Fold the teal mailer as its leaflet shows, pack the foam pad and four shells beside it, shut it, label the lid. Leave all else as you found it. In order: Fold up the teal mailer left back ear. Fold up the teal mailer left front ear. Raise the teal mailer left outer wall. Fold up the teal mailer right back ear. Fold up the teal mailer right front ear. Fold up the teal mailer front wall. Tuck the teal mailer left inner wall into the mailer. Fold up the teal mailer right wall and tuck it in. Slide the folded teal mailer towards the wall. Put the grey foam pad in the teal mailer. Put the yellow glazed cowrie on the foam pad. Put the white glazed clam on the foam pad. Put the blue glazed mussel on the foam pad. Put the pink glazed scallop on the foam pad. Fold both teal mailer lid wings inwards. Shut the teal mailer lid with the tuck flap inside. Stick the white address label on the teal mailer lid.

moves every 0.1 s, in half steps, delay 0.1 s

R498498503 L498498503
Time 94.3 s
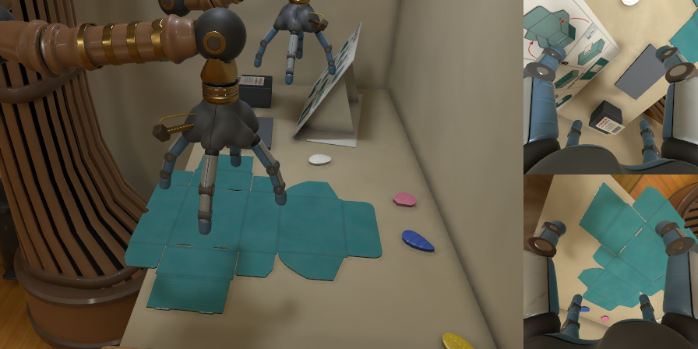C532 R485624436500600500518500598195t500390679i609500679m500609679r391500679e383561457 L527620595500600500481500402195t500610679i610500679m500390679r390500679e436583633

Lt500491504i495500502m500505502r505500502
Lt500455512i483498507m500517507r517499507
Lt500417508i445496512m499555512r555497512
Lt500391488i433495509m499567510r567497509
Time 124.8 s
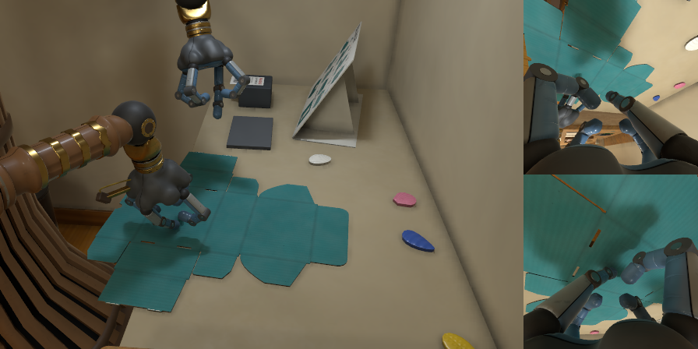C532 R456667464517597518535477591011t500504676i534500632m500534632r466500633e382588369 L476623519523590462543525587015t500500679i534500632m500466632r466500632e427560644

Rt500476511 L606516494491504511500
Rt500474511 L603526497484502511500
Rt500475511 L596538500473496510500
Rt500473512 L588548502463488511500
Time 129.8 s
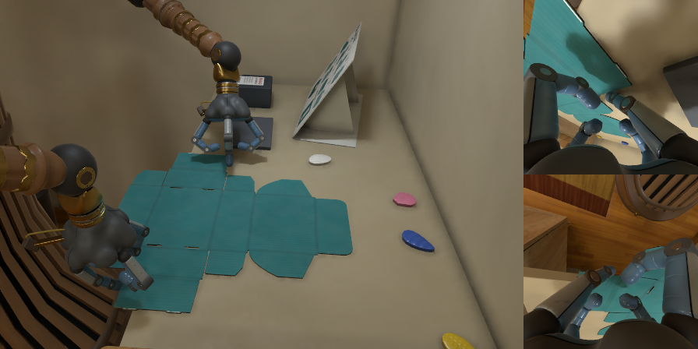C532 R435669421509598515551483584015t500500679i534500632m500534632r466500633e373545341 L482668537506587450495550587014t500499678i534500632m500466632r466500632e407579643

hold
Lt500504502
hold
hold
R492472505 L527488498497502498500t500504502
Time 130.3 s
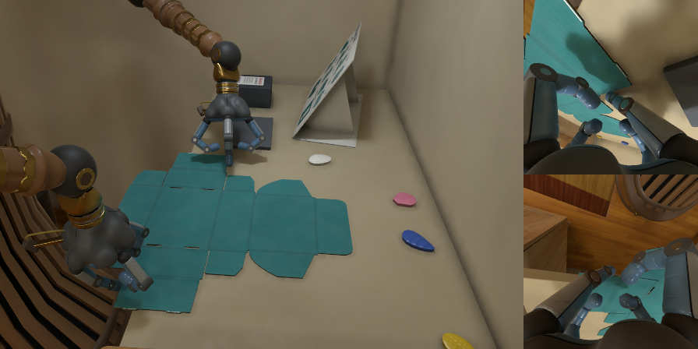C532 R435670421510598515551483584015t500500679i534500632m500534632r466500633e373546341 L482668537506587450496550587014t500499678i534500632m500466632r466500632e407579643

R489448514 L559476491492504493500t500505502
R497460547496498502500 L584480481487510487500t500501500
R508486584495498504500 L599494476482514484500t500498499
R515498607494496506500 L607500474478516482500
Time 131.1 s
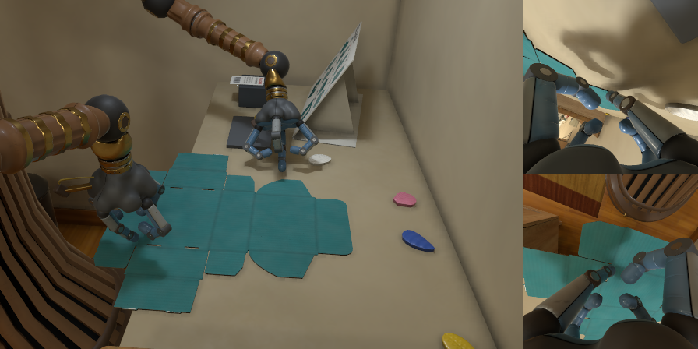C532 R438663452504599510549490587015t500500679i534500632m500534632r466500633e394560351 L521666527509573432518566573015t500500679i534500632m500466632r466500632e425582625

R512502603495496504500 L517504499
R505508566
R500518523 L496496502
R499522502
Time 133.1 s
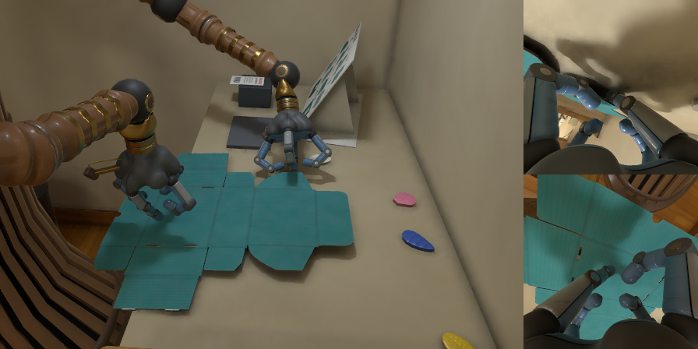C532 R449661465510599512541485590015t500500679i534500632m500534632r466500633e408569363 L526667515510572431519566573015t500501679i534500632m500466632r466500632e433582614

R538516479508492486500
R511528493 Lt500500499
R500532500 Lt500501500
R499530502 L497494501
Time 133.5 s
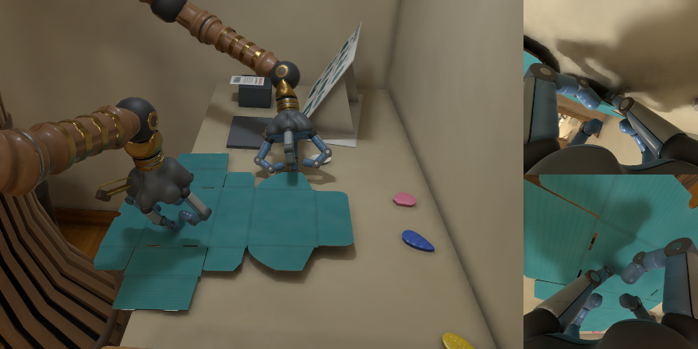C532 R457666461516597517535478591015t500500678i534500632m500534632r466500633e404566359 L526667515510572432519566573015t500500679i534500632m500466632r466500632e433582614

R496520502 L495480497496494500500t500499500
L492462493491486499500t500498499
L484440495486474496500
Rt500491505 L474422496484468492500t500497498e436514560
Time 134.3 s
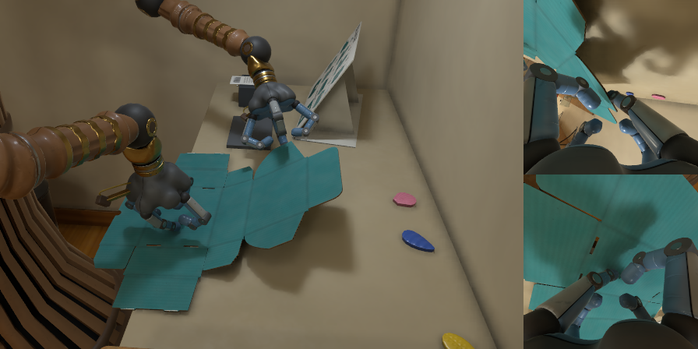C532 R457668461517597518535477591007t500508674i534500632m500534632r466500633e403567359 L518644514529565430513570571016t500502679i534500632m500466632r466500632e420583629

Rt500485508 L454438498539546493500e582396524
Rt500483509 L443440498548538494500
L430444500544524494500t500496498
Rt500483509 L421450499535512493500t500496498
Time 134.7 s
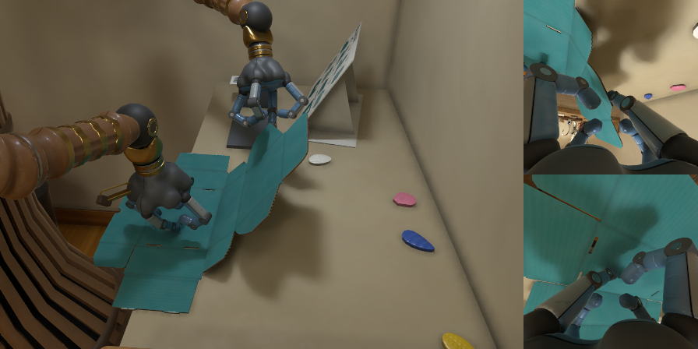C532 R457668462517597518535477591009t500506675i534500632m500534632r466500633e403567359 L507632514515583446539545580015t500501679i534500632m500466632r466500632e433563635

Rt500482510 L416460500526506492500t500496498
Rt500481510 L415468502520502491500
Rt500480510 L412480503511500493500
R497514501t500478510 L411490505505498496500e480502518
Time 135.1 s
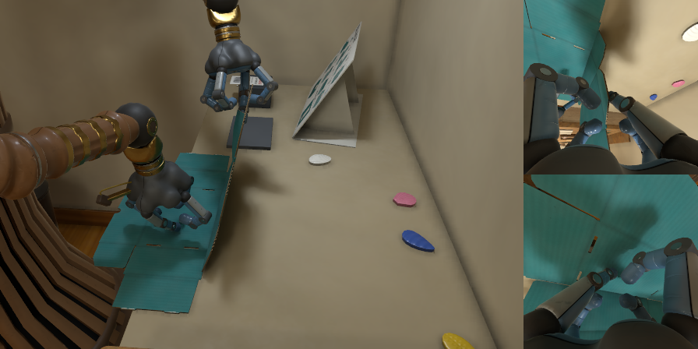C532 R457667462517597518535477591010t500505676i534500632m500534632r466500633e403567359 L489624515521589460543528586014t500499678i534500632m500466632r466500632e436554639

Rt500477511 L427496505504500498500e482504515
Rt500477511 L456498504t500498499e491504506
L518502497501502503500e512494491
Rt500476511 L577506493499502506500t500498498e532486477
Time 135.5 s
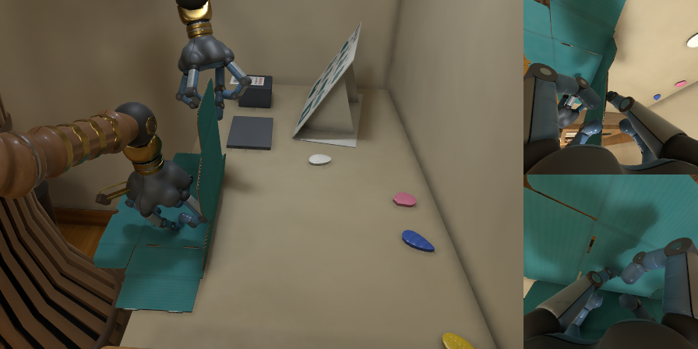C532 R456667462517597518535477591011t500504677i534500632m500534632r466500632e403567359 L477623516523590462543525586014t500499679i534500632m500466632r466500632e431555642

Rt500475511 L603516492492502509500t500499499e534488474
L605526496486502512500e524502475
Rt500474511 L599536499477498512500t500501500
Rt500473511 L591546501466492510500
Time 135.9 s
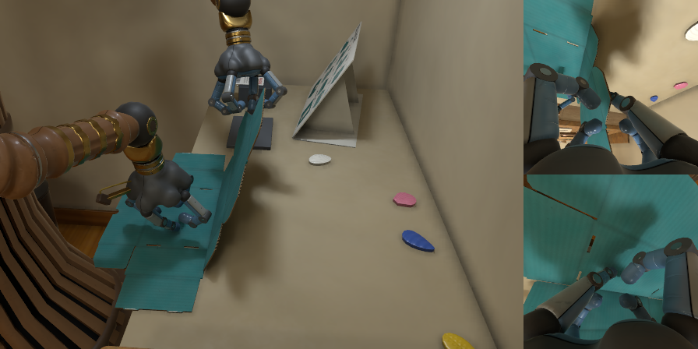C532 R457667462517597519535477591011t500504677i534500632m500534632r466500632e404567359 L499628514515588455542535584013t500498677i534500632m500466632r466500632e437553637

Rt500472512 L580556504454476507500t500501501
L568564504446460507500t500499500
Rt500474511 L552570506452448506500t500499500e411614477
Rt500474511 L538566514464446506500t500501500
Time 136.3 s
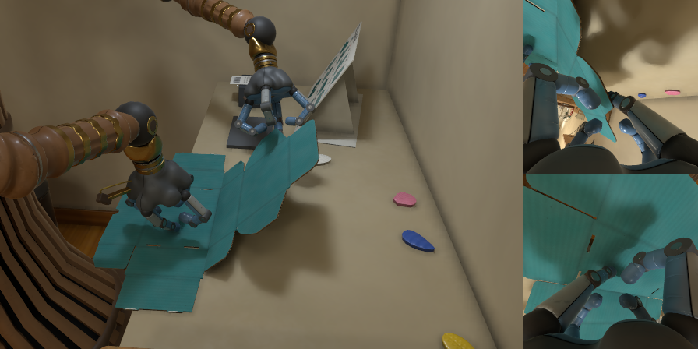C532 R457667462517597519535477591013t500502677i534500632m500534632r466500632e404567359 L516640514521570432521565573013t500499678i534500632m500466632r466500632e428572633

L513546548480464502500t500502501
Rt500474512 L488526577
L487510560498496499500
Rt500474512
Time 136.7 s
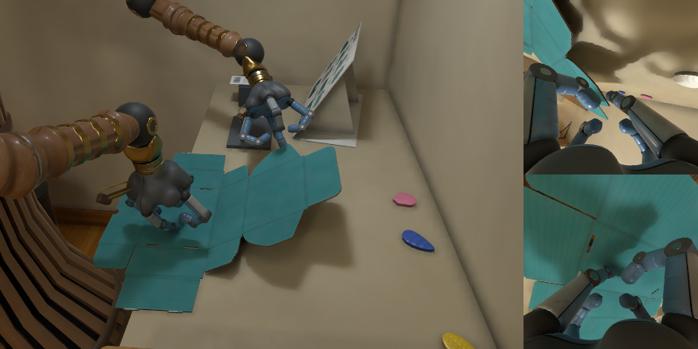C532 R457667462517597519535476591013t500502677i534500632m500534632r466500632e404567359 L518648525535562430505574567015t500500679i534500632m500466632r466500632e411585634

L498502499
L499500497
Rt500473511
hold
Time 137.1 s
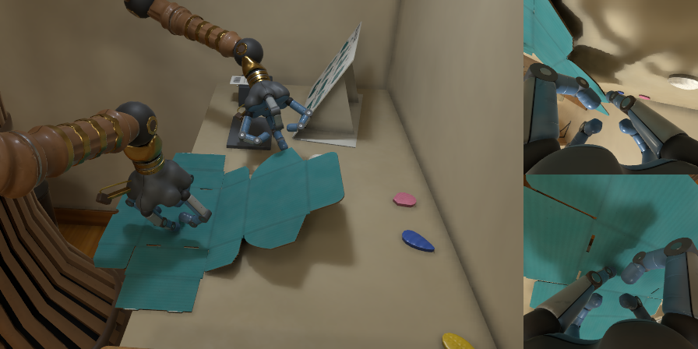C532 R457667462517597519535476591012t500502677i534500632m500534632r466500632e404567359 L518649526535562429505574567015t500500679i534500632m500466632r466500632e410585634

L483512501508502502500e508490507
Rt500472512 L454532503518506509500e514478515
Rt500473512 L432546504528510512500
L427550505531512514500
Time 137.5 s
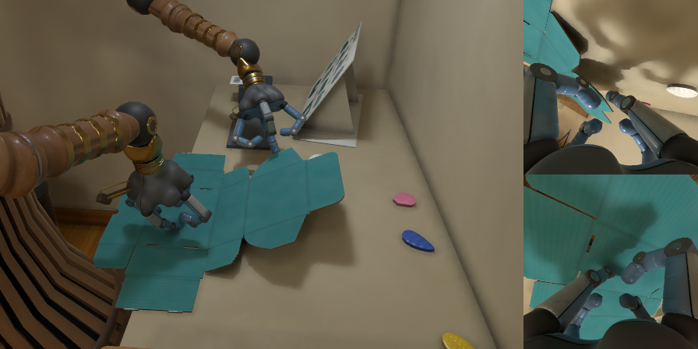C532 R457667463517597519535476591013t500502677i534500632m500534632r466500632e404567359 L511654527530569434504568573015t500500679i534500632m500466632r466500632e411583636

Rt500472511 L428552503530512516500
L427554505532510517500
L441540485525508513500
Rt500470513 L468518453513506506500
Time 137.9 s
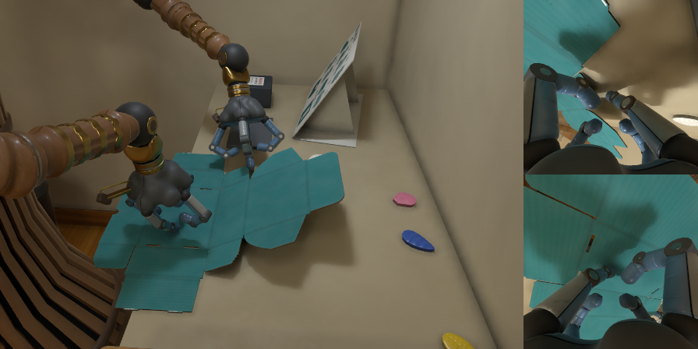C532 R457667463517597519535476591014t500501676i534500632m500534632r466500632e404567359 L495666528517585450504550586015t500500679i534500632m500466632r466500632e414579637

Rt500470513 L479490445508502498500
Rt500472512 L473460467512496491500
Rt500478510 L468444483524494496500
Rt500476511 L472444476533492511500
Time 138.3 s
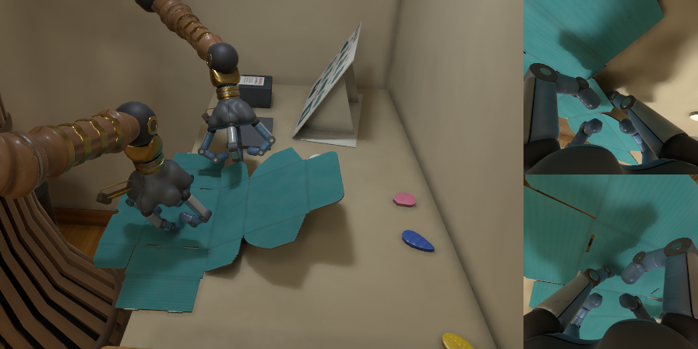C532 R457667463517597519535476591014t500501677i534500632m500534632r466500632e404567359 L490662520520589458505542591016t500501679i534500632m500466632r466500632e417580634

Rt500479510 L480452460537492520500
Rt500481510 L485460444531494519500t500498499
L489474433523498512500
Rt500481509 L497490431516500508500e568484415
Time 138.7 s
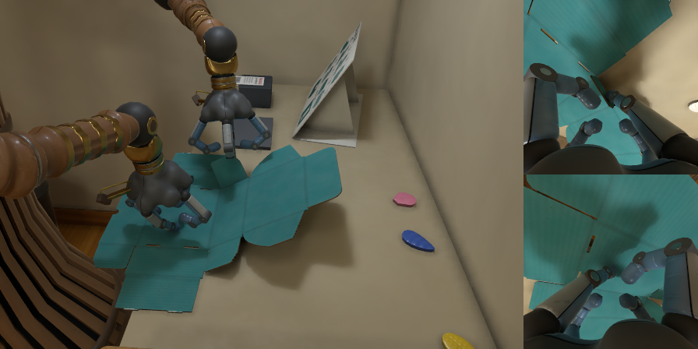C532 R457667462517597518535477591012t500503676i534500632m500534632r466500632e404567359 L485653512510598481496520598016t500502679i534500632m500466632r466500632e434575622

Rt500478510 L503506434511500504500t500497499
R499516497t500478510 L510520441509500501500
Rt500480510 L516534447507500500500
Rt500481510 L520544456507500500500t500499499
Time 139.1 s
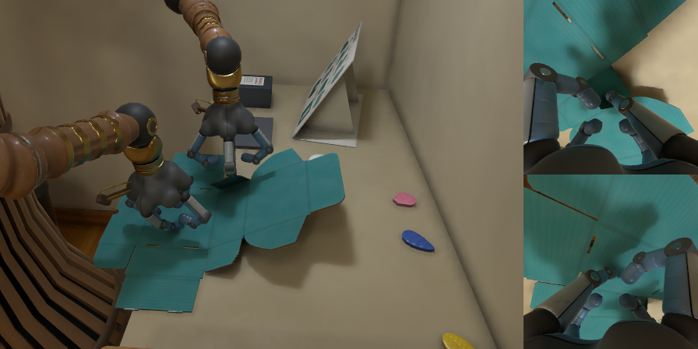C532 R456667462517597518535477591011t500504676i534500632m500534632r466500632e404567359 L487656498508599490496511599015t500500679i534500632m500466632r466500632e445574604

L517538468505500499500
Rt500480510 L509518485t500500499
Rt500478510 L497494505
Rt500478510 L483466525494500499500
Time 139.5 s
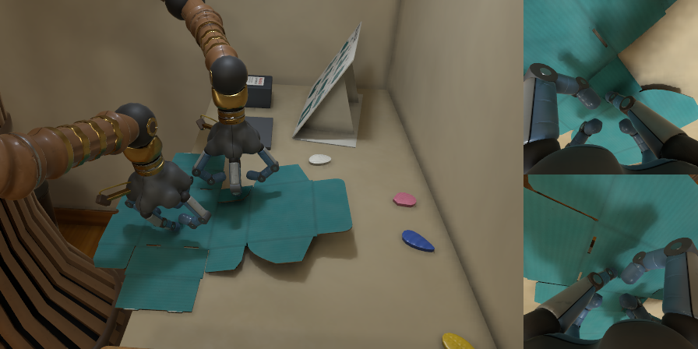C532 R456667462517597519535477591010t500505676i534500632m500534632r466500632e403567359 L490662492507600493496507600014t500499678i534500632m500466632r466500632e448575593

Rt500476511 L476450537493500500500e488488558
L472444542495500501500t500499500e491484558
L472444539498500503500t500501501e493484547
L469446535501500505500e497482536
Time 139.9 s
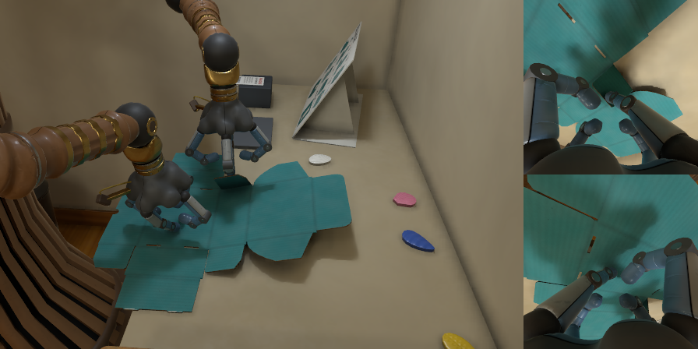C532 R456667462517597518535477591011t500504676i534500632m500534632r466500632e403567359 L485651500508599489496511599013t500499678i534500632m500466632r466500632e446573604

L457464540501498505500
Rt500477511 L430502551493492503500e463496573
L404532559485486502500e457478598
Rt500476511 L396540564481484500500e442478603
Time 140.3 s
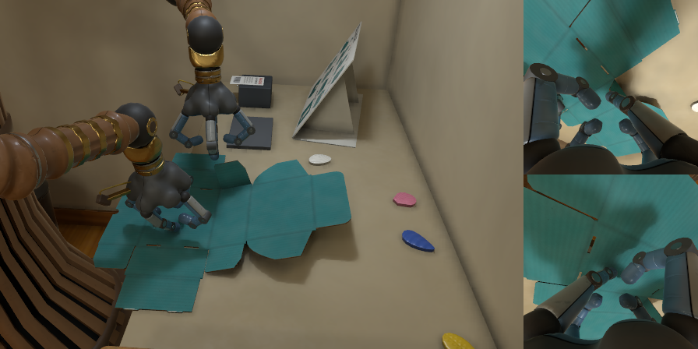C532 R456667462517597519535476591011t500504676i534500632m500534632r466500632e403567359 L472647509507599486491515599014t500500678i534500632m500466632r466500632e441571616

Rt500475511 L396542564481486500500e434480598
Rt500475511 L397542559482486503500e426484591
Rt500475511 L399540558482486503500e409496585
Rt500474511 L402538558483486501500e399498579
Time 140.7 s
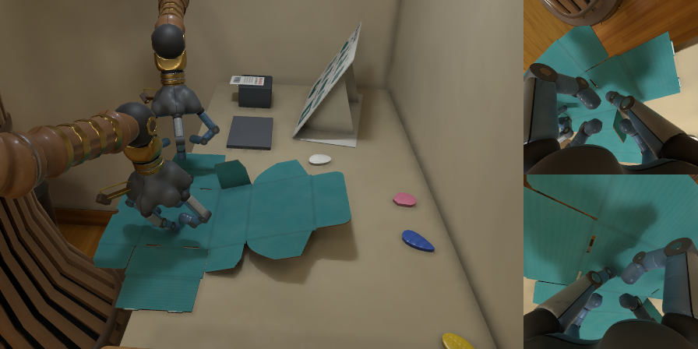C532 R457667462517597519535476591011t500503677i534500632m500534632r466500632e403567359 L450656522509596473480528594014t500500678i534500632m500466632r466500632e427567638

L404540554483486501500e425474569
L433558537489490503500e462482536
Rt500477511 L474578512e485516498
Rt500479510 L503560476e509536470
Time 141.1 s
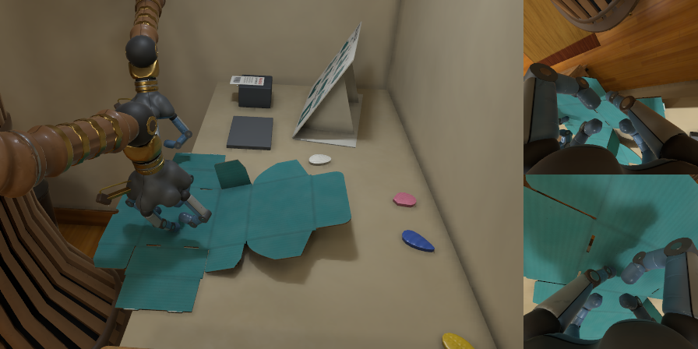C532 R457667462517597518535477591013t500502677i534500632m500534632r466500632e404567359 L434668531512593464472538588014t500500678i534500632m500466632r466500632e410565652

Rt500480510 L513522444e527540455
Rt500478510 L510480452498500499500e523518474
L503450479495500497500
Rt500476511 L500436484500500500500
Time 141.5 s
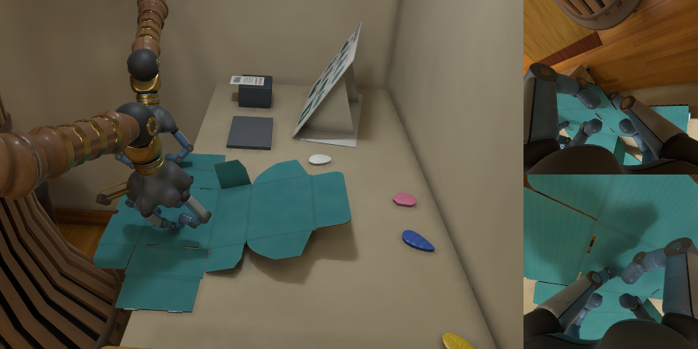C532 R457667462517597519535477591011t500504676i534500632m500534632r466500632e404567359 L436670522512592463472539588015t500501679i534500632m500466632r466500632e412572645

Rt500475511 L500438472511498504500
Rt500476511 L502450454524492510500
L502462443533486515500
Rt500479510 L497476435535482516500t500498499
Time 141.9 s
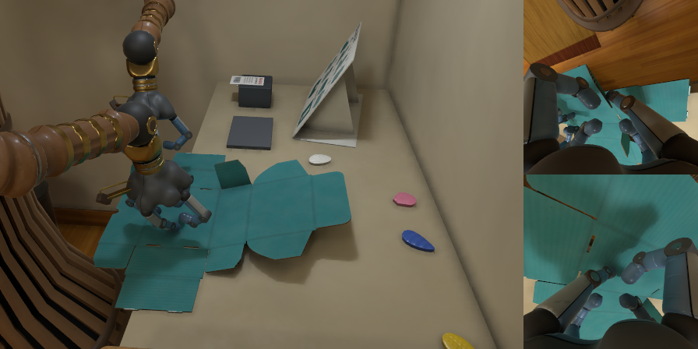C532 R457667462517597518535477591012t500503677i534500632m500534632r466500632e404567359 L436658516508596474467527590016t500501679i534500632m500466632r466500632e421572639

L495490431530480516500
Rt500479510 L490506431523484512500t500498499
L490522435516492505500t500498499
L491538445t500498499
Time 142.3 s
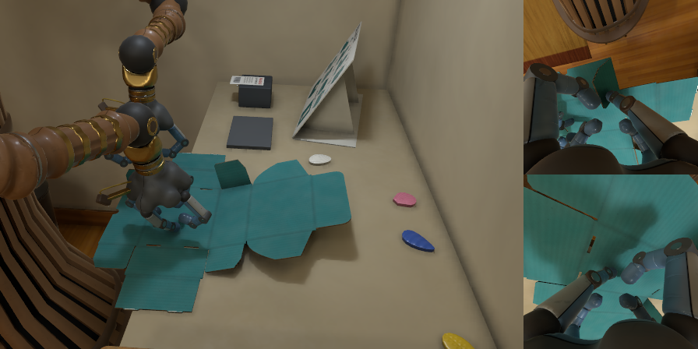C532 R457667462517597518535477591011t500504676i534500632m500534632r466500632e404567359 L435657502500600494454505589015t500500679i534500632m500466632r466500632e434582613

L494550456503500499500t500498499
Rt500479510 L495540474
L496518491
L500488507
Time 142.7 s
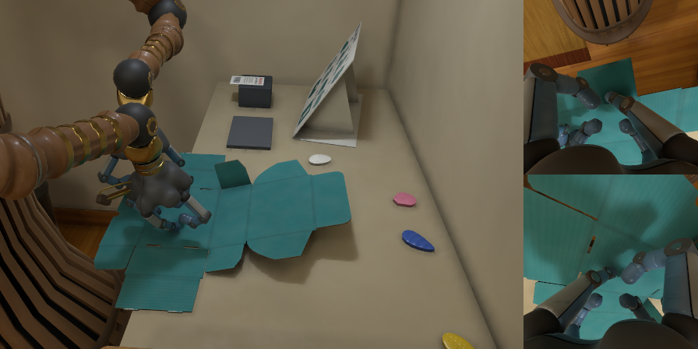C532 R457667462517597519535477591011t500504676i534500632m500534632r466500632e404567359 L434665494499600497454502589014t500499678i534500632m500466632r466500632e435588600

Rt500480510 L502462520
L503444530498498499500t500501500e507476535
Rt500480510 L502440536497492501500t500501501e502476543
Rt500479510 L500444539496490502500t500501501
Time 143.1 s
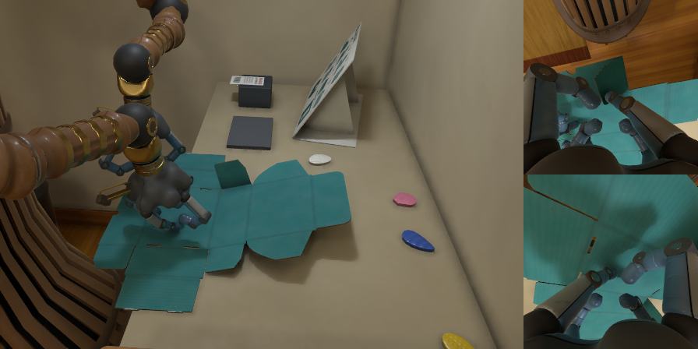C532 R456667462517597519535477591011t500504676i534500632m500534632r466500632e404567359 L434657499500600496453504588014t500499678i534500632m500466632r466500632e435585604

L499446541495488501500
L500460531497490501500
Rt500480510 L501482514
Rt500479510
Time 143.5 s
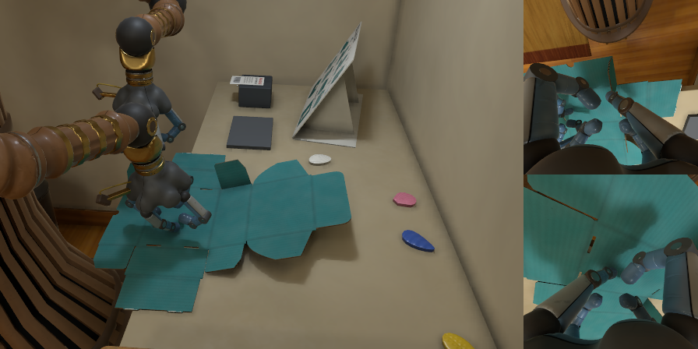C532 R457667462517597518535477591011t500504676i534500632m500534632r466500632e404567359 L434647506500600493446506584014t500500679i534500632m500466632r466500632e433582614

Rt500480510
hold
Rt500480510
Rt500481510
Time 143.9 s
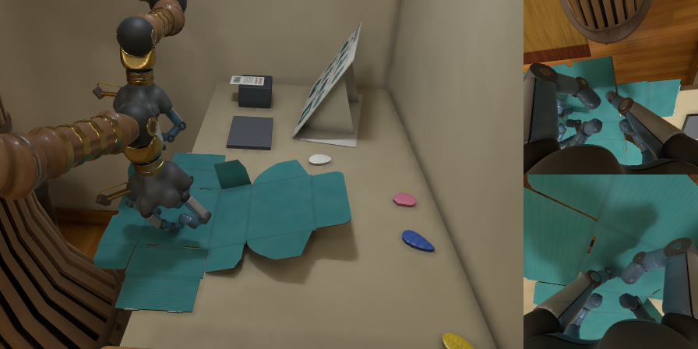C532 R456667462517597518535477591011t500504676i534500632m500534632r466500632e404567359 L434647506500600494446505584014t500500679i534500632m500466632r466500632e433582614

Rt500483509 L499500502
Rt500481509
Rt500479510 L499500502
Rt500478510
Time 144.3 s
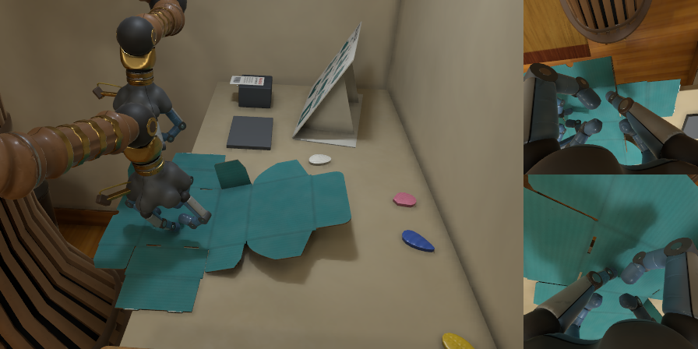C532 R456667462517597518535477591010t500505676i534500632m500534632r466500632e404567359 L434647506500600494446505584014t500500679i534500632m500466632r466500632e433582614

Rt500480510 L499500502
Rt500479510 L500502507497502498500e500490516
Rt500481510 L507504535486504492500e495458567
L512506561476508486500e483424613
Rt500479510 L511506574471510482500e455422632
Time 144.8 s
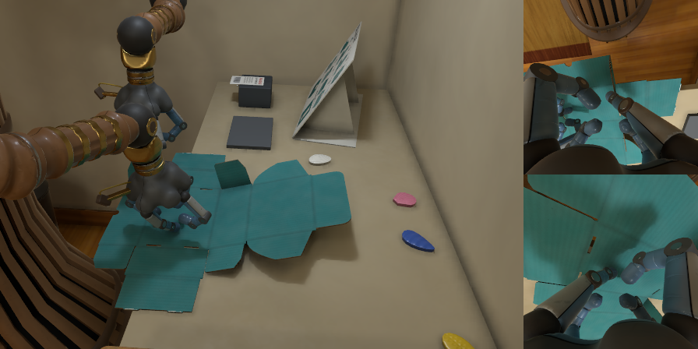C532 R456667462517597519535477591010t500505676i534500632m500534632r466500632e404567359 L435648509503599489448510585014t500500679i534500632m500466632r466500632e433578620

Rt500478510 L510506576470510484500e423436631
Rt500477510 L511508574470508484500e401444625
Rt500477511 L513508575470508484500e392442613
Rt500478510 L514514585471510482500e388432605
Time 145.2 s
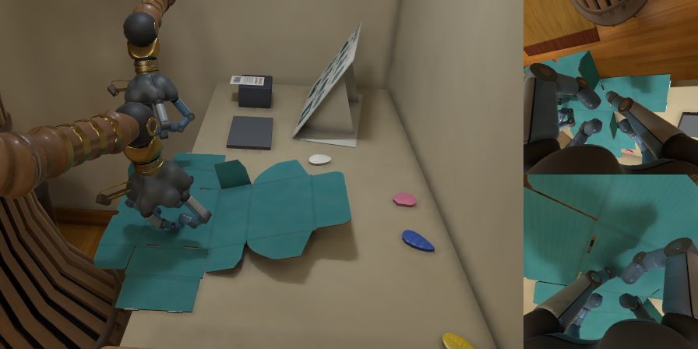C532 R457667462517597518535477591011t500503676i534500632m500534632r466500632e403567359 L439649524514594468457535583014t500499679i534500632m500466632r466500632e418563647

Rt500479510 L514522597469510481500e393420592
Rt500478510 L511534602478506487500e419424568
Rt500480510 L505546601e456438541
Rt500481510 L503556581e484464518
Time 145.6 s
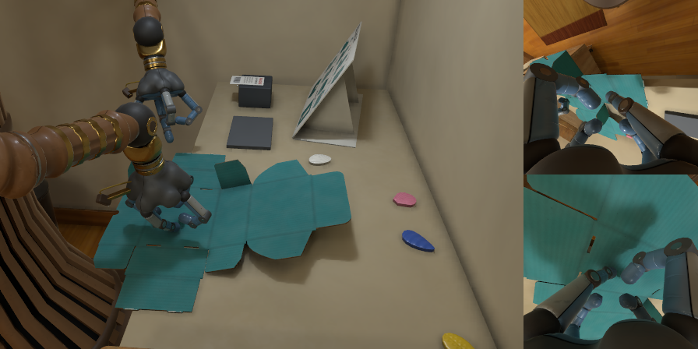C532 R457667462517597518535477591012t500503676i534500632m500534632r466500632e404567359 L442654543522584450467555577014t500499679i534500632m500466632r466500632e397548666

L503564553e498494503
Rt500479510 L503570525e498526492
L503572507e482556484
L506548478500500500500e483564478
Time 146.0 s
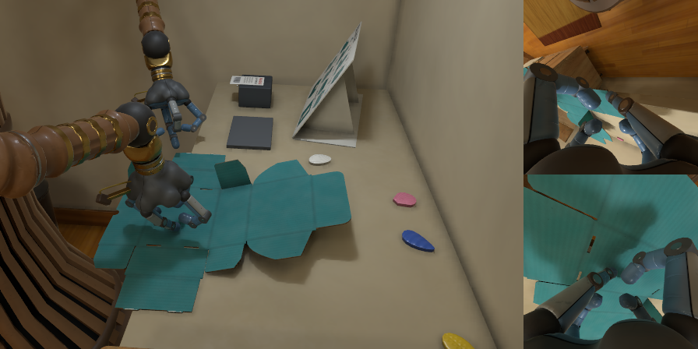C532 R457667462517597518535477591011t500504677i534500632m500534632r466500632e404567359 L443668556522583449467556576014t500499679i534500632m500466632r466500632e394546668

Rt500477510 L516514447e504556474
L519472446501500503500e522522483
Rt500477510 L514440469500502504500e531478500
Rt500478511 L510424480500502504500t500499499e540452508
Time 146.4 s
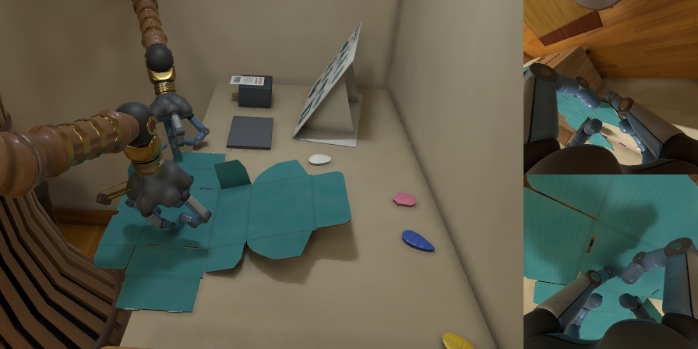C532 R457667462517597518535477591012t500503676i534500632m500534632r466500632e404567359 L446672548521583448467556576014t500500679i534500632m500466632r466500632e394557664

Rt500480510 L507424474500500507500t500499499e550450502
Rt500481510 L507426465501500510500t500502500e557456495
L509430459500502512500t500501500e562456491
L508436451499500513500
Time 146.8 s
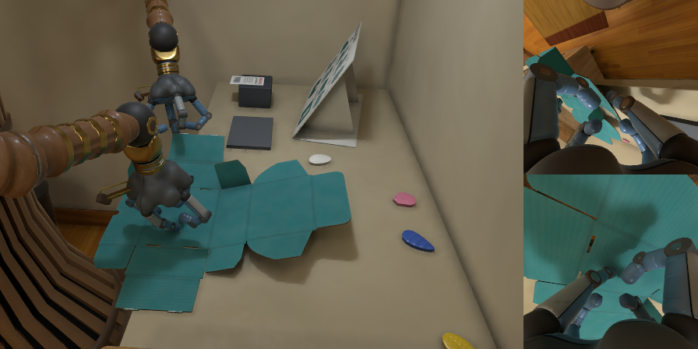C532 R457667462517597518535477591012t500503676i534500632m500534632r466500632e404567359 L448655543517584448464554576015t500501679i534500632m500466632r466500632e404547665

Rt500478510 L509444442498498515500
L509452435498496515500t500498499
Rt500477510 L510458433499494518500t500498499
Rt500476510 L508468428498492520500t500497499
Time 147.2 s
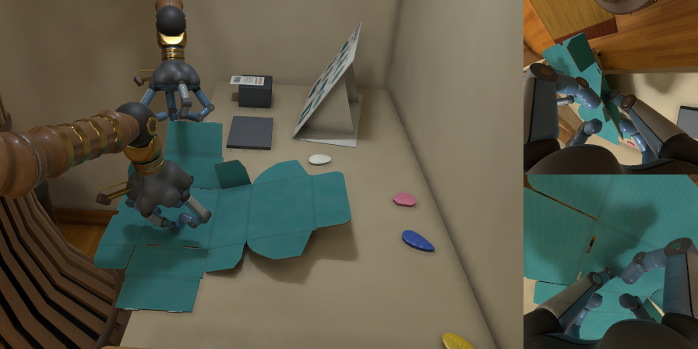C532 R457667462517597518535477591011t500504676i534500632m500534632r466500632e404567359 L450643531508585448458550575017t500502679i534500632m500466632r466500632e417542659

Rt500476511 L510478422498490520500
Rt500478510 L506490420503486518500t500497499
Rt500480510 L505498419511484516500e564540424
Rt500478510 L501508421523488509500e571550402
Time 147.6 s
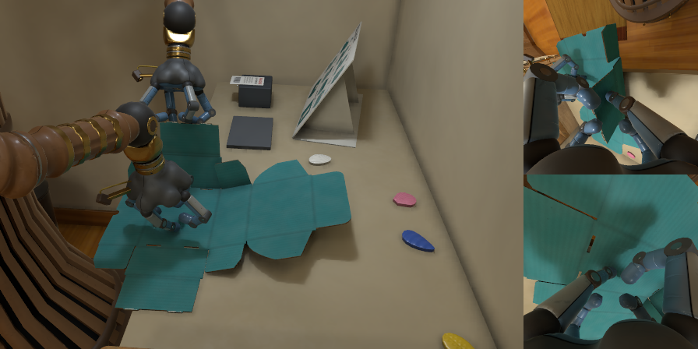C532 R457667462517597518535477591012t500503677i534500632m500534632r466500632e404567359 L451638515499586448445543571014t500500679i534500632m500466632r466500632e430547648

Rt500480510 L499514425534494502500e570564381
Rt500481510 L497514431539496498500e566558372
L498512445534498497500
Rt500478510 L497506477515500498500t500501500e540492442
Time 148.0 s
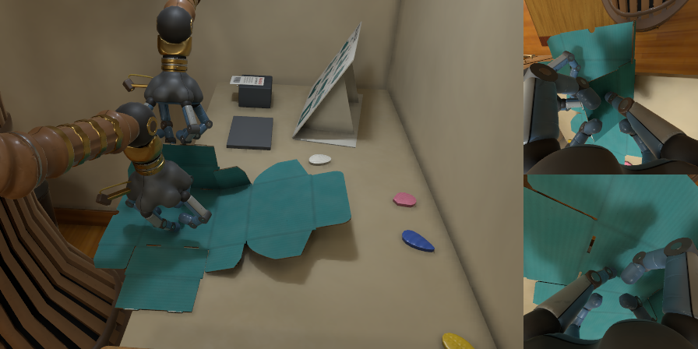C532 R457667462517597518535477591011t500504676i534500632m500534632r466500632e404567359 L451640499498595468438524575013t500498678i534500632m500466632r466500632e445558624

Rt500478510 L499494525487500499500e494462545
Rt500476511 L502486562463500499500t500502500e454438619
Rt500475512 L499484579457500497500e433430637
Rt500474511 L491492593469502493500e417448625
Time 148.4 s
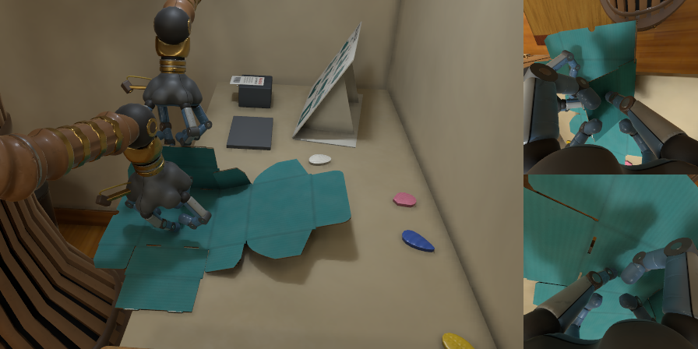C532 R456667462517597519535476591010t500505676i534500632m500534632r466500632e404567359 L452640501499593464438528573014t500499678i534500632m500466632r466500632e446551628

Rt500474511 L486504601485500486500t500500501e401478611
L477520596501484482500e386524588
Rt500477511 L468530584511468481500
Rt500478510 L453530555520462482500
